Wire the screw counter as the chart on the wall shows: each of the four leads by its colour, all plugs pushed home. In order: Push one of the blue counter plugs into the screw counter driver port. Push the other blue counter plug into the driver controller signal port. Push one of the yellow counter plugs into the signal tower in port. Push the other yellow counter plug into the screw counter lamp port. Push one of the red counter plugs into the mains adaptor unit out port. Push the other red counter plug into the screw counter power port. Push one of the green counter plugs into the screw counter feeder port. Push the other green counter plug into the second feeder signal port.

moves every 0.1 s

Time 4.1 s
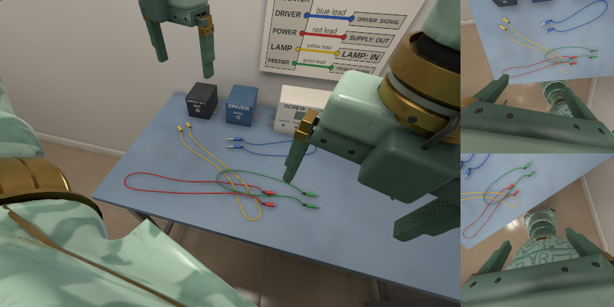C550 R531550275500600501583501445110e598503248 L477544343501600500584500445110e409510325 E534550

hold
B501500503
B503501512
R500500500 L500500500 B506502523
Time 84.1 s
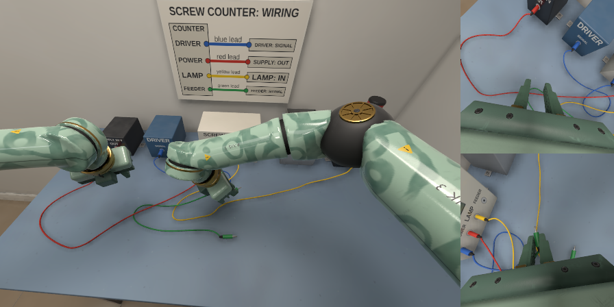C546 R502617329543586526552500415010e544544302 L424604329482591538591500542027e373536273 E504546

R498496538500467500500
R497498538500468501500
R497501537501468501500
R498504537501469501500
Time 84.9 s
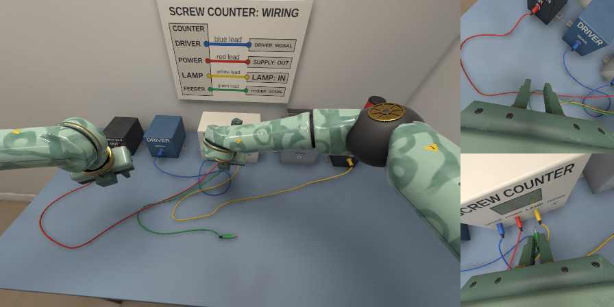C546 R500620359509586550599500484010e555545303 L424604329482591538591500542027e373536273 E504546

R500508517501485501500
R500504509500492500500
R500501502500498500500
hold
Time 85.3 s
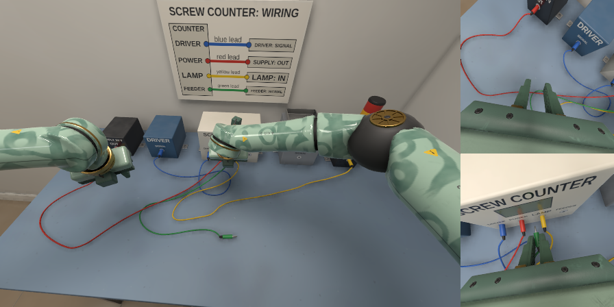C546 R500622362503586551600500494010e557548303 L424604329482591538591500542027e373536273 E504546

hold
hold
hold
R512504500
R523507501500499500500
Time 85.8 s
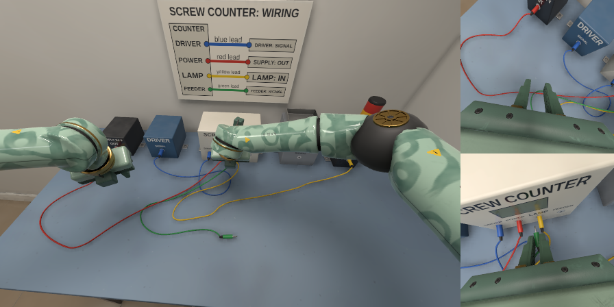C546 R503623362504586551600500494010e559548303 L424604329482591538591500542027e373536273 E504546

R532510503
R532510504
R526509505
R518507506
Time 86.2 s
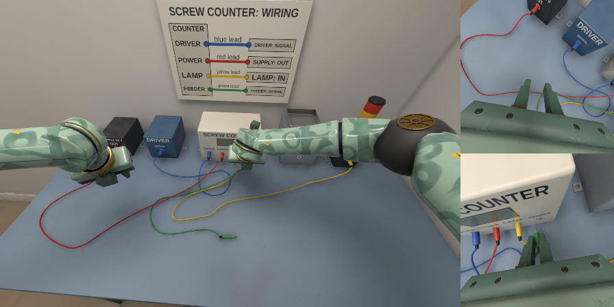C546 R514627364503586551600500495010e569549302 L424604329482591538591500542027e373536273 E504546

R510504504
hold
hold
hold
hold
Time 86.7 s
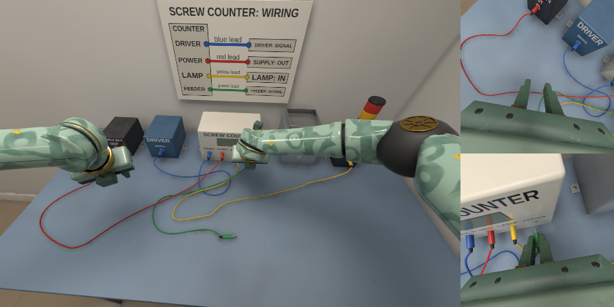C546 R516627365503586551600500494010e570550302 L424604329482591538591500542027e373536273 E504546

R502500504
R504499508
R504499509
R502499508
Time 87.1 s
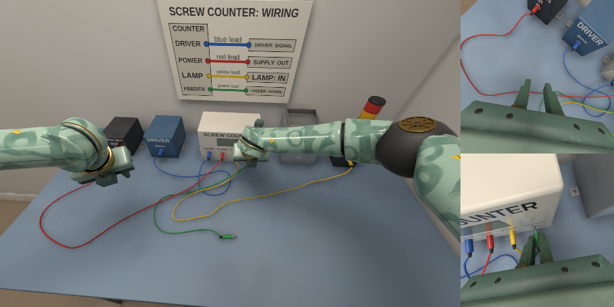C546 R518627368503586551600500494010e570550302 L424604329482591538591501542027e373536273 E504546

R500499505
hold
hold
R500500506
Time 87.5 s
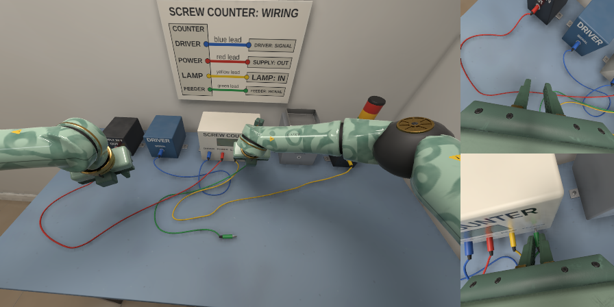C546 R518627369503586550600500494010e569551302 L424604329482591538591500542027e373536273 E504546

R501500510
R501500511
R501500512
hold
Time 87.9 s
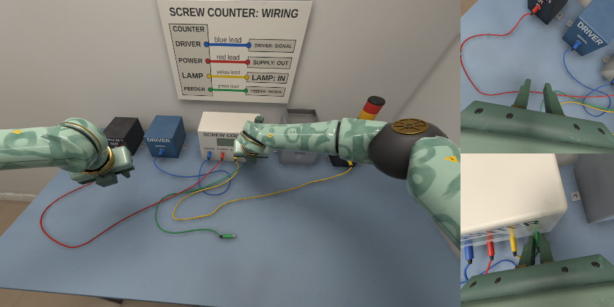C546 R518628371503587549600500494010e567551303 L424604329482591539591500542027e373536274 E504546

hold
R500499503
R500499499
R500499498
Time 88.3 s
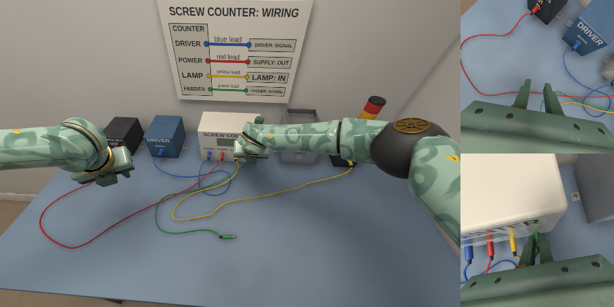C546 R518627370503586550600500494010e568551302 L424604329482591538591501542027e373536273 E504546

hold
hold
hold
R500499499500500500516
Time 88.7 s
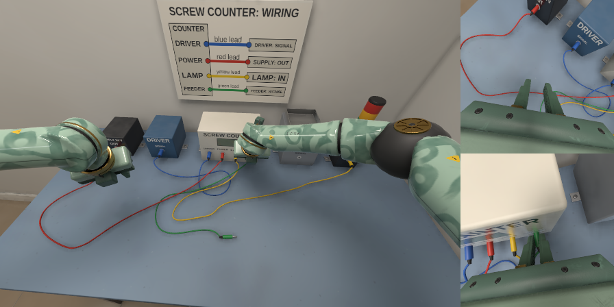C546 R518628370503586551600500494010e568551302 L424604329482591538591501542027e373536273 E504546

hold
hold
hold
R500498499 L499499499
R500489493 L490493495499498499500
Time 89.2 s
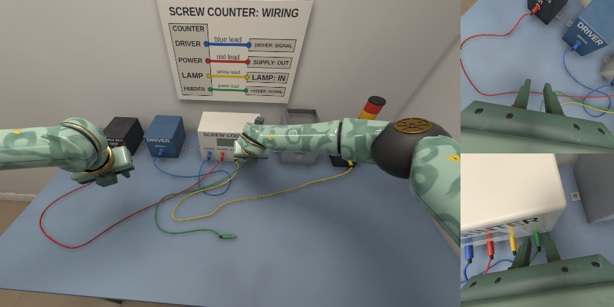C546 R518627370503586551600500494026e568551302 L424604329482591538591501542027e373536273 E504546

R499479485 L477487490498496498500
R498469474500503500500 L464484484496494498500
R495467466499508500500e510475500 L457486481495493498500
R492475459499517500500 L462493484496493498500
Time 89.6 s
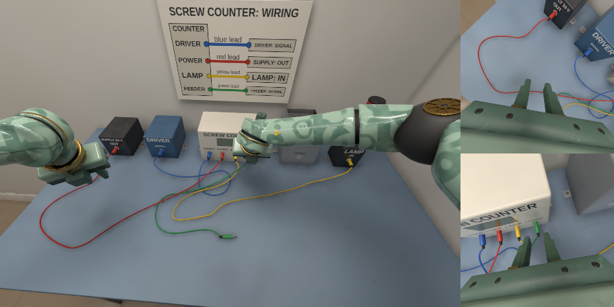C546 R517616361505586551599500490026e573542302 L411598323482593533588500548027e366537259 E504546

R489487453499526500500 L472501488497495498500
R487497452500532499500 L485503494
R486502453500534499500
R486505453499534499500
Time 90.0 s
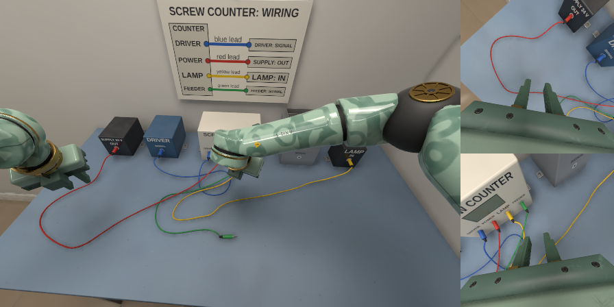C546 R512613342524586544587501451026e563538304 L403599320483594529586499552027e364538251 E504546

R487506454499534500500
R487507454499533500500 L500500500
R486508456500532499500e471515496
R486509457500531499500e474519495
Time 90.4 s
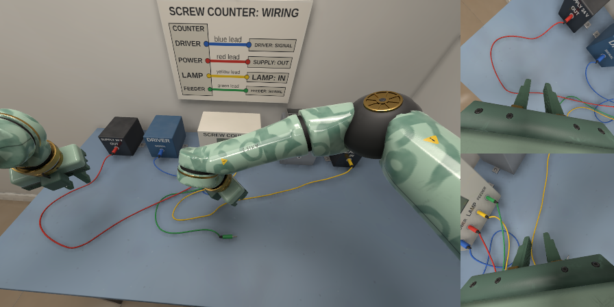C546 R506617324542587528555500417026e550542303 L403599320483594529585500552027e364538252 E504546

R487510458500530500500
R488511460499528500500
R489512464499526500500
R491510471500521500500
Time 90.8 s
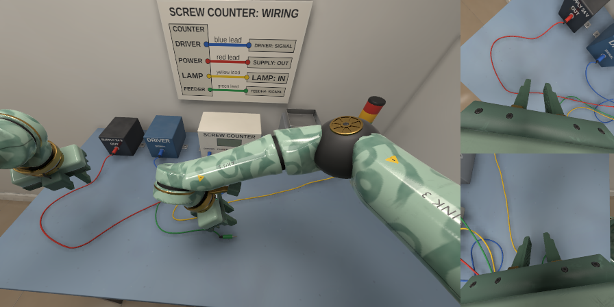C546 R501622307549587509517500401026e542550300 L403599320482594529585500552027e364538252 E504546

R494508480500515500500
R497504489
R499501496500502500500
hold
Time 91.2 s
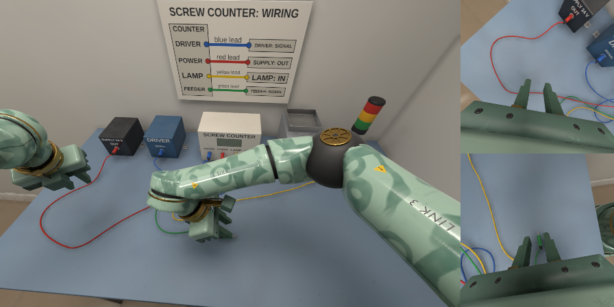C546 R499624302550587502504500400026e540553299 L403599320483594529586500552027e364538252 E504546

hold
R499511500500501500500
R499522501
R499527501
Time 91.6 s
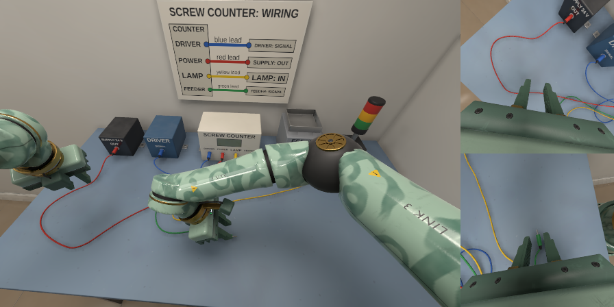C546 R499628302550586501502500400026e539556299 L403599320482594529585500552027e364538252 E504546

R498526500500500501500
R498521499
R500515500e500514496
R501508500
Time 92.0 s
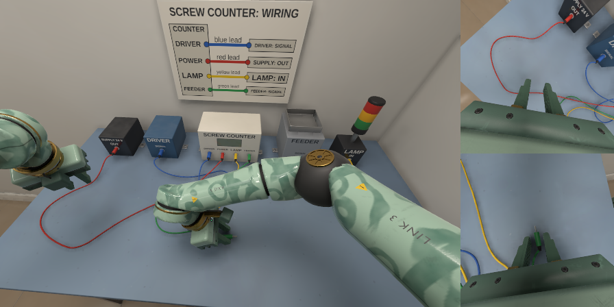C546 R498637302550587501502500400026e538563296 L403599320483594529585500552027e364538252 E504546

hold
R500500500
hold
R500499500500500500474
hold
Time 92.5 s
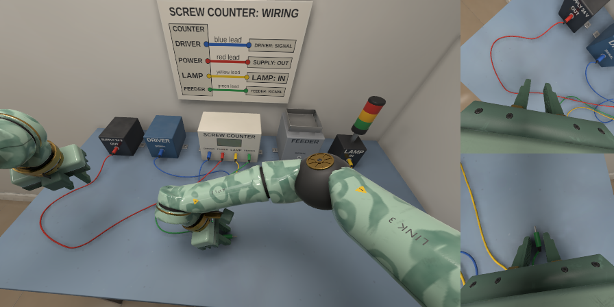C546 R499638302550587501502500400021e538564296 L403599320483594529585500552027e364538252 E504546

hold
hold
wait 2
R500488500
R501475501
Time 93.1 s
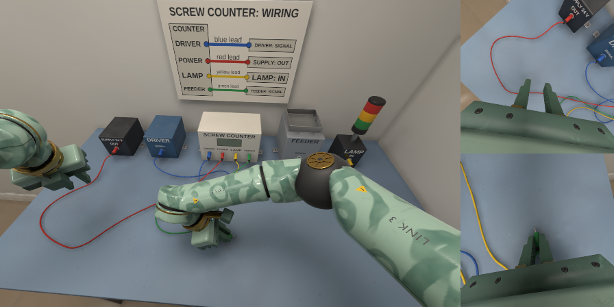C546 R499636302550587501502500400010e538562297 L403599320483594529585500552027e364538252 E504546

R505464505500496500500
R512460512500490499500
R522466525500481499500
R531478536499474499500
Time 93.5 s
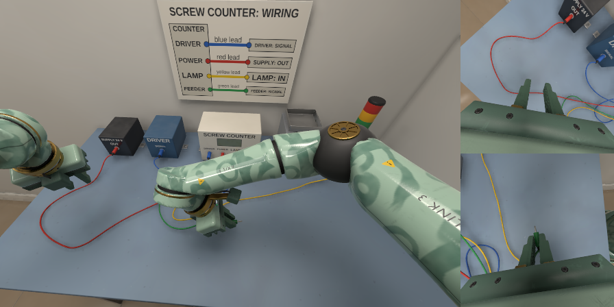C546 R503622308549587509517501401010e544549301 L403599320483594529586500552027e364538252 E504546

R535488542499470500500e539479508
R536492542500468500500
R536494543501468500500
R536495543500468500500
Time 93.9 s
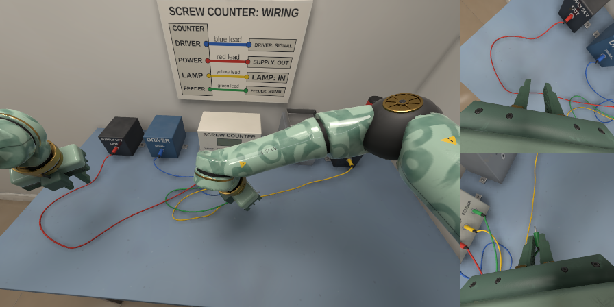C546 R518617325540587529558500419010e561541303 L403599320483594529586500552027e364538252 E504546

R535498542500469500500
R535500541500469501500
R534502540500470501500e549501489
R533504539500470501500
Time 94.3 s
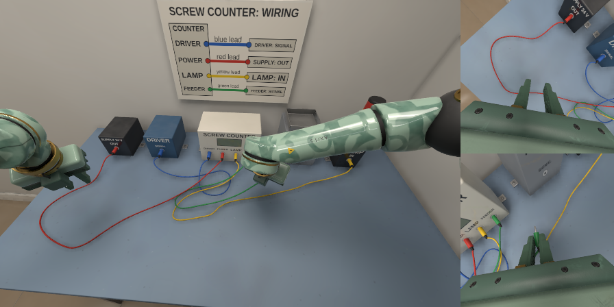C546 R532617343524587543588500452010e581538301 L403599320483594529586500552027e364538252 E504546

R531508537501471500500
R529510534501474501500
R523510527501480501500
R516508519500486501500
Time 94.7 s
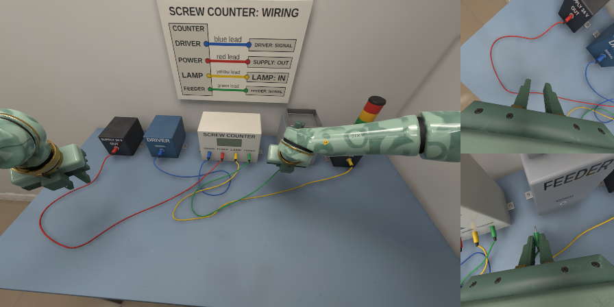C546 R544621357506587549599500487010e595541295 L403599320483594529586500552027e364538252 E504546

R507504509500492500500
R502501503
hold
hold
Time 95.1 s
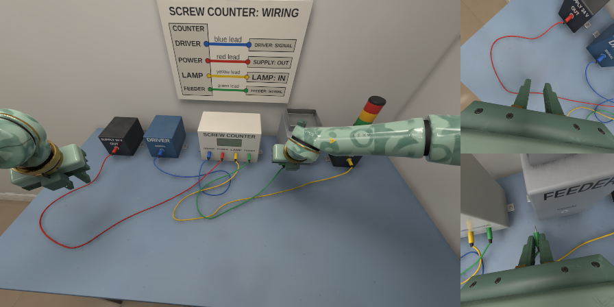C546 R546622359503587550600500494010e597542295 L403599320483594529585500552027e364538252 E504546

hold
R511502500
R523505500
R532508500
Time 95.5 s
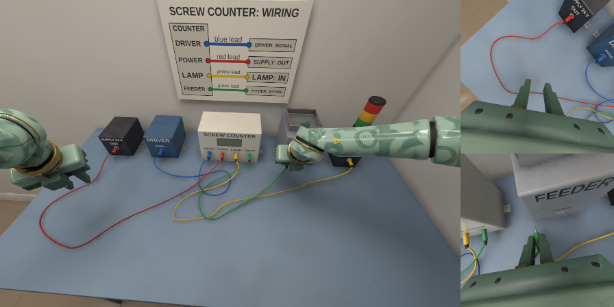C546 R550623360503587549600500494010e599542293 L403599320483594529586500552027e364538252 E504546

R533509501
R527509504
R519507506
R510504505
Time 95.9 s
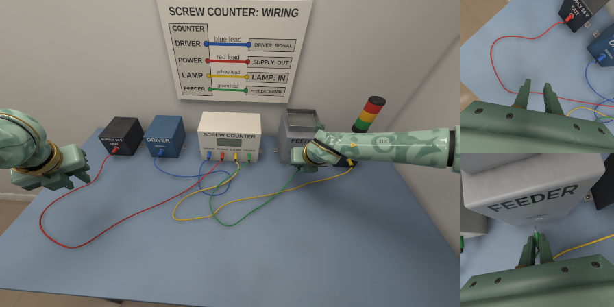C546 R561627361503587549600500494010e605544290 L403599320483594529586500552027e364538252 E504546

hold
hold
hold
R500499499
R501499500
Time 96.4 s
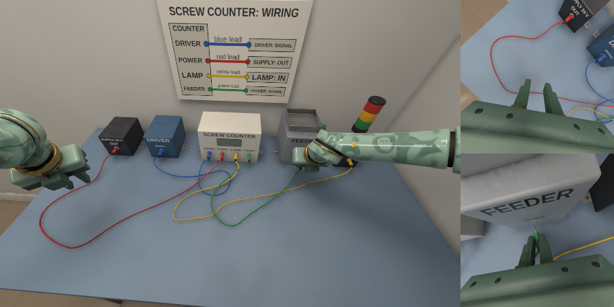C546 R562627362503587549600500494010e605545289 L403599320483594529585500552027e364538252 E504546

R503499503
R504500507
R503500509
R502500509
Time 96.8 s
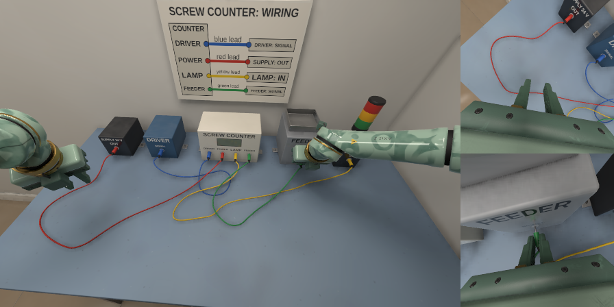C546 R564627364503587549600500494010e604545290 L403599320482594529585500552027e364538252 E504546

R501499505501500500500
hold
hold
R501499506
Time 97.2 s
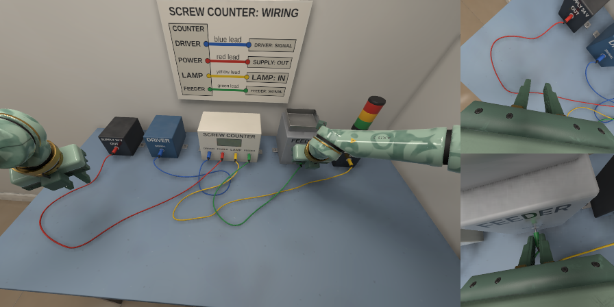C546 R564627365503587549600500494010e604545290 L403599320482594529586500552027e364538252 E504546

R501499510500500500500
R501499511
R501500511
R501500511501500500500
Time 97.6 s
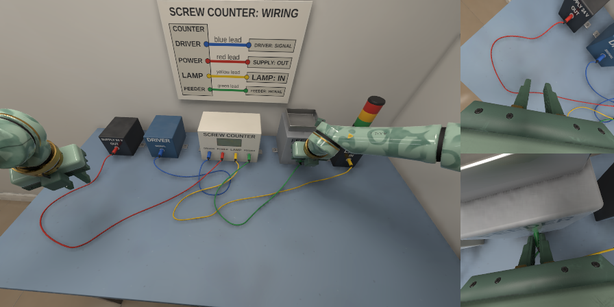C546 R564627368503588548600500494010e602545292 L403599320482594530585500552027e364538252 E504546

R501500506
R500499502
R500499498
hold
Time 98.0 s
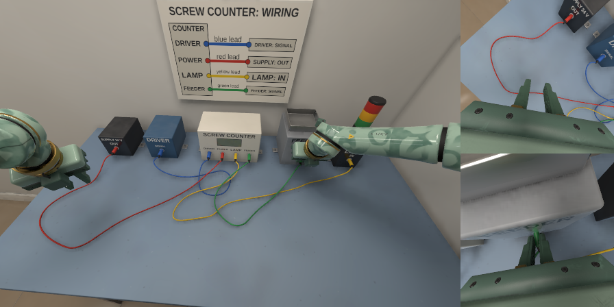C546 R564627367503587549600500494010e602545291 L403599320482594529586500552027e364538251 E504546

R500499498
hold
hold
R499499498500499500516
hold
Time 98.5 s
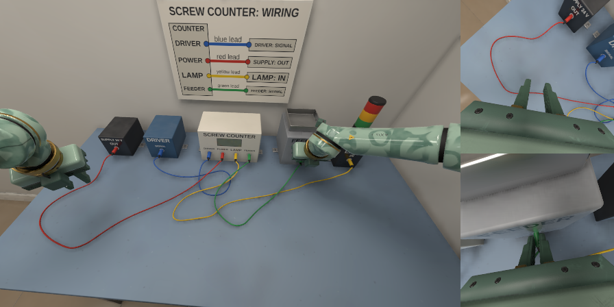C546 R564627367503587549600500494010e602545291 L403599320482594529585500552027e364538251 E504546

R500499498500500500500
hold
R500498499
R500490493
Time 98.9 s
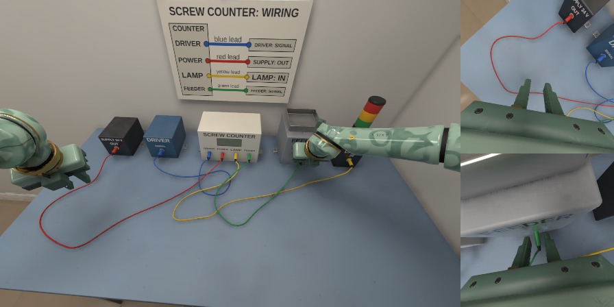C546 R564627367503587549600500494026e603545291 L403599320482594529585500552027e364538252 E504546

R499480486
R499470477
R498464470500500500534
R498462463
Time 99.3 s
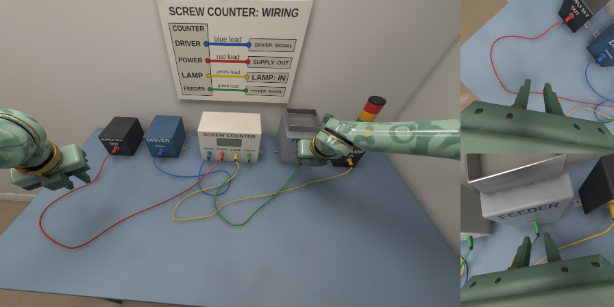C546 R563616358503587549600500494040e609537286 L403599320483594529586500552027e364538252 E504546

R498464457
R498468454
R498473455
R498480465
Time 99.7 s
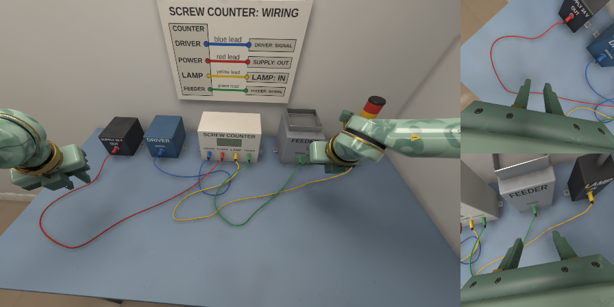C546 R562603340502587550600500494060e618529277 L403599320483594529586500552027e364538252 E504546

R498487476
R499494488
R500498495
hold
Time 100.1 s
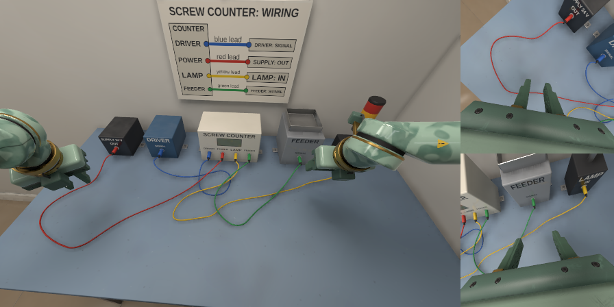C546 R562599334503587549600500494060e620527274 L403599320483594529585500552027e364538252 E504546

hold
hold
hold
hold
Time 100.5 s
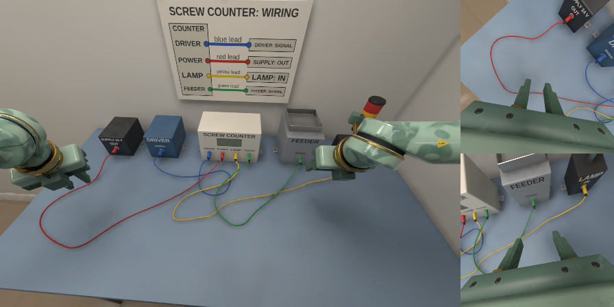C546 R562599334503587549600500494060e620527274 L403599320483594529585500552027e364538252 E504546

hold
hold
hold
hold
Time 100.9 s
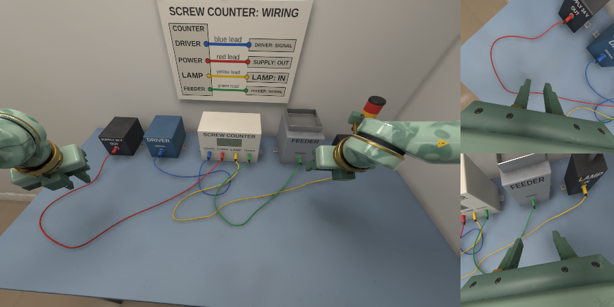C546 R562599334503587549600500494060e620527274 L403599320482594529585500552027e364538252 E504546

done
